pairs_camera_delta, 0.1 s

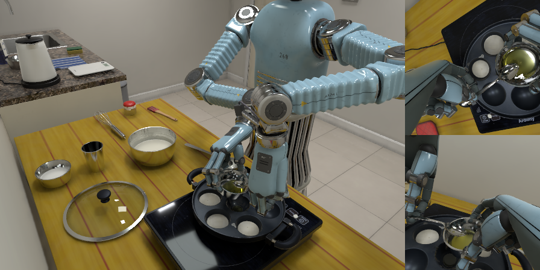R 78 124 797, 21 97 16, -80 26 -54, 83, tips 16 35 127, 27 137 127, 7 132 127, -10 65 58, -22 62 51. L 171 130 714, 54 24 81, 31 -95 7, 0, tips 20 -97 119, 27 -109 127, 7 -111 128, -10 -63 64, -21 -62 56. Camera 1458, 0 -86 -52

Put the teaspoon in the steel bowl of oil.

R: position x=+7 y=+5 z=-3 rotation rx=-3.0 ry=+2.1 rz=-3.4 grip=-15 thumb thumb_x=+1 thumb_y=+10 thumb_z=+2 index index_x=-1 index_y=-10 index_z=+0 middle middle_x=+0 middle_y=-8 middle_z=-1 ring ring_x=+0 ring_y=+0 ring_z=+0 little little_x=+1 little_y=+0 little_z=+0 | L: position x=-5 y=-5 z=+2 rotation rx=-2.3 ry=+1.7 rz=-2.8 thumb thumb_x=+0 thumb_y=-2 thumb_z=-1 index index_x=+0 index_y=+3 index_z=-1 middle middle_x=+0 middle_y=+1 middle_z=+0 ring ring_x=+0 ring_y=+0 ring_z=+1 little little_x=+1 little_y=+0 little_z=+0
